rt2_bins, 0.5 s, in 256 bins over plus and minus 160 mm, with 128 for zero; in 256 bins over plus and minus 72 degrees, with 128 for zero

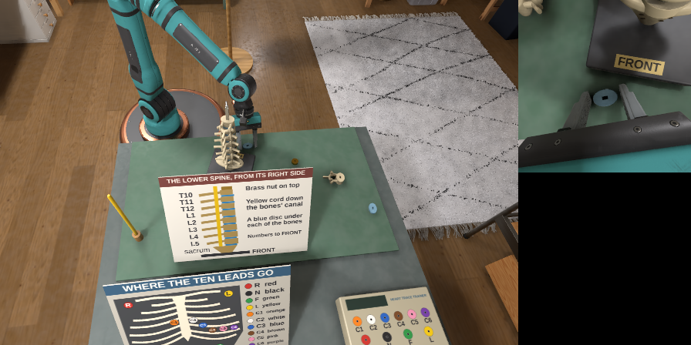R 86 580 26, 28 33 -90, 76 -65 0, 48. Base. Camera 672 1024 989, -45 -29 -84, -60 80 4

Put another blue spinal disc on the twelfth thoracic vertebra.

0 129 128 144 128 127 127 173 128 128 128
